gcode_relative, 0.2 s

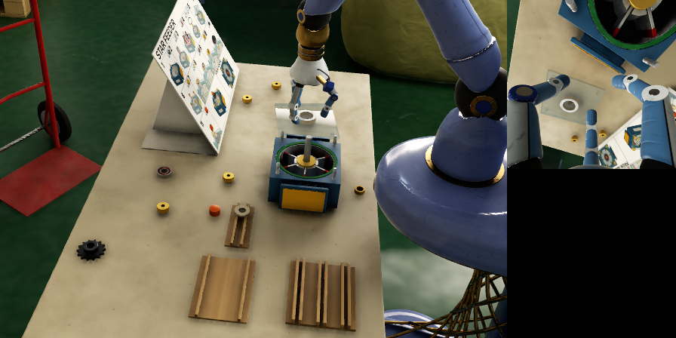R 434 -150 110, -2 0 -100, 97 22 -2, 68, tips 0 -43 146, 36 21 147, -35 21 146. Base. Camera 167 1191 980, 22 -76 -61, -95 -31 4

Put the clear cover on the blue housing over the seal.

G91 G1 X7.3 Y-48.3 Z-23.1 A0.0 B0.0 C0.0 S69.8
